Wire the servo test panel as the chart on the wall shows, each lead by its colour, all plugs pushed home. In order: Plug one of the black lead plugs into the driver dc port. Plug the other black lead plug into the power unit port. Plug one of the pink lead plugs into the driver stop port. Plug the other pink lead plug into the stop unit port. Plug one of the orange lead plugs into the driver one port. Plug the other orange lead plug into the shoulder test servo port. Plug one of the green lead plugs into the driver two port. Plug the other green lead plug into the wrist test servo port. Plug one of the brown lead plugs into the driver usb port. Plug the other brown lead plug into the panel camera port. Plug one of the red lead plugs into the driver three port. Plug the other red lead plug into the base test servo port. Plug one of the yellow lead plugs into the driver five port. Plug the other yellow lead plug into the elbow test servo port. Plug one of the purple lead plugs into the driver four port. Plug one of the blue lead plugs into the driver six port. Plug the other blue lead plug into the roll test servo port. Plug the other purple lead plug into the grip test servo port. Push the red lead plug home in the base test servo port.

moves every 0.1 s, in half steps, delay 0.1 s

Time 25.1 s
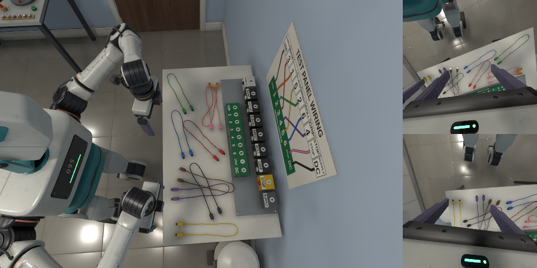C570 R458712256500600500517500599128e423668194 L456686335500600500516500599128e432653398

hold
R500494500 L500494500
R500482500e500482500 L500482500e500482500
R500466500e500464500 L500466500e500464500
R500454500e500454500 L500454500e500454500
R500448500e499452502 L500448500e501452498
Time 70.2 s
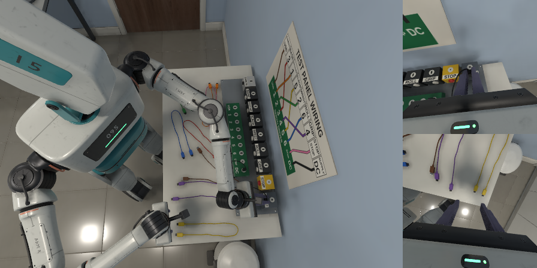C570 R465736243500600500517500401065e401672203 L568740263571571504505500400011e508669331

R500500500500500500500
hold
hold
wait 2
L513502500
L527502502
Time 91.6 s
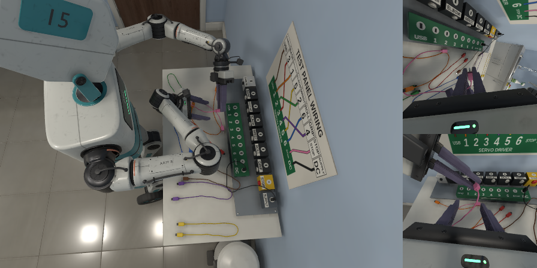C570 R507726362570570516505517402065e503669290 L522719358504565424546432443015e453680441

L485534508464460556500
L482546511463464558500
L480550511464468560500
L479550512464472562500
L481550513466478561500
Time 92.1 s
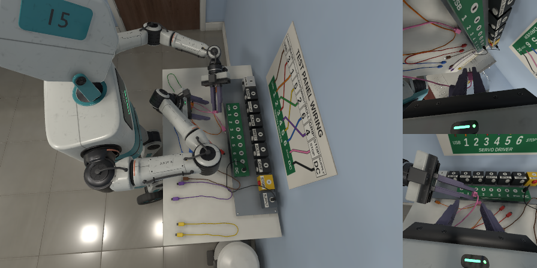C570 R507726362570570516505517402065e503669290 L518729361504538408591459487015e444693445

L484546512468482557500
L485534508476488545500
L490522505484492531500
L497510503493496515500
hold
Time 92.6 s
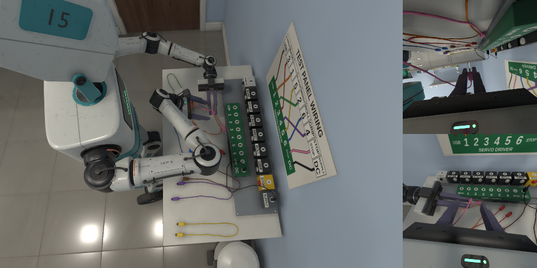C570 R507726362570570516505517402065e503669290 L514739363506518402600500506015e440704441

hold
R500500508e500492508 L498500508
R498498518e498482518 L497498518
R494496532e492476537 L496496532
R493494544e491468548 L495496544
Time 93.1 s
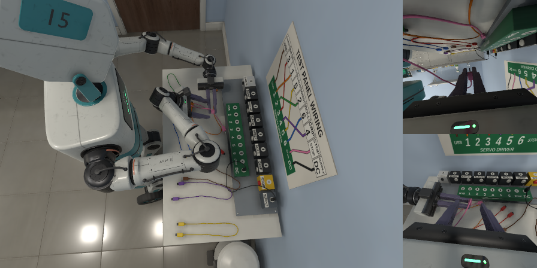C570 R507726364570570516505517402065e502667292 L514738366506518402600500506015e439704442

R491492548e486464550 L493492548
R495484544e487472540 L493484544
R496470532 L494470532
R496460520 L496460520
R499452510 L499452510
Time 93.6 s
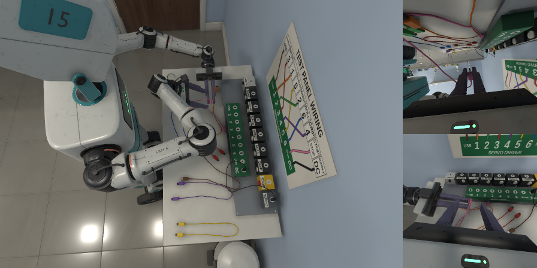C570 R505721375570570516505517402065e499659303 L512733377506518402600500506015e436701446

R500454506 L500452506
R501464504 L499464502
R499476502 L499476502
R500488500 L500488500
hold
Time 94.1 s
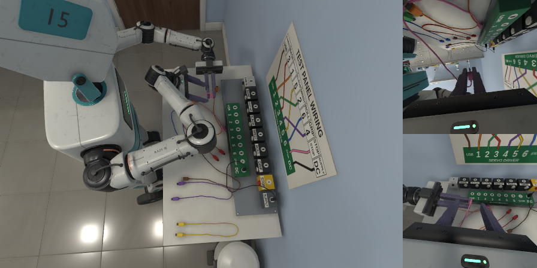C570 R505711377570570516505517402065e499654303 L512724378506518402600500506015e435696450

hold
hold
R498500508 L497500510
R494498519 L494500519
R487498536 L487498536
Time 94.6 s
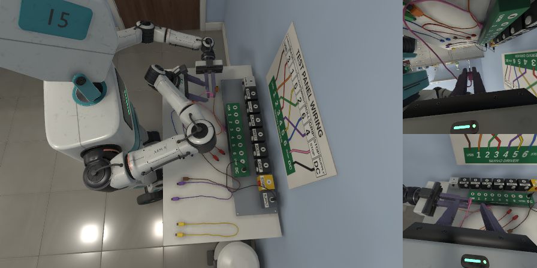C570 R505711378570570516505517402065e499654304 L512724379505518402600500505015e435696450

R481496548 L483496547
R480496552 L481496553
R482496551 L482496551
R486496539 L486496538
R490498524 L490498524
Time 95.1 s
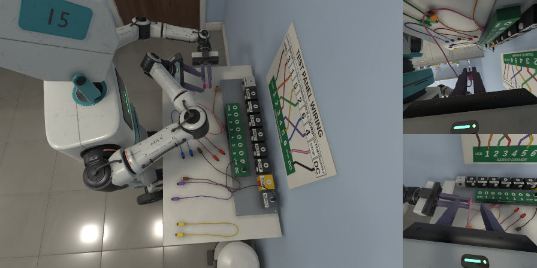C570 R500710390570570516505517402065e493655315 L507723392506518402600500506015e430694454

R496498511
L499500502
R500500500 L500500500
hold
hold
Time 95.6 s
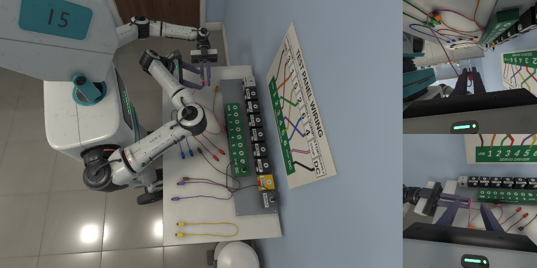C570 R499710393570570516505517402065e492655318 L506723394505518402600500506015e429694455

hold
hold
hold
R500488500 L500488500
R499472502e495478503 L497472501
R497448503e492450498 L497448503
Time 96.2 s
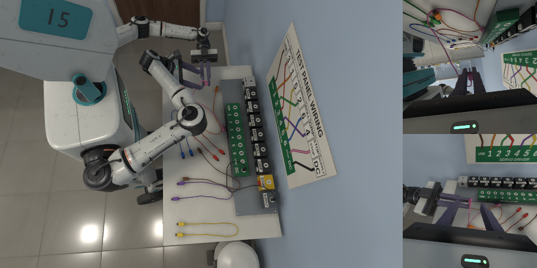C570 R500709392570570516505517402065e492654318 L506722394505518402600500506015e429694455

R495432503e485434500 L497430503
R496424501e483426493 L496424501
R497428495e487438490 L497430495
R505450478e500458475 L505450478
R511478457e509466459 L511476457
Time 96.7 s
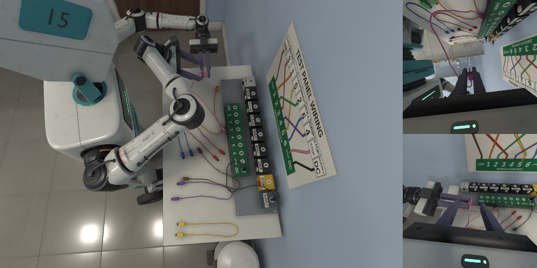C570 R499691393570570516505518402065e488638317 L505704394506518402600500506015e426687460

R519504439e517472445 L517504438
R523518427e527488435 L521518427
R524526424e529502434 L522526423
R520526429 L522526429
R515518446 L516518448
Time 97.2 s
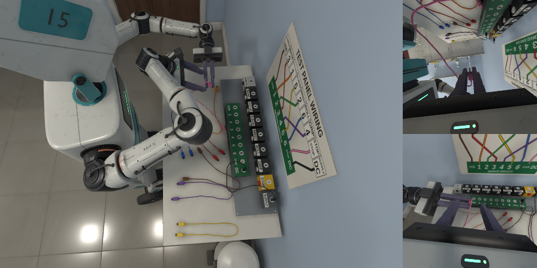C570 R503692376570570517506518402065e494633301 L510705378505518402600500505015e432689455

R511512466 L510512468
R505506485
R501502496 L501502496
hold
hold
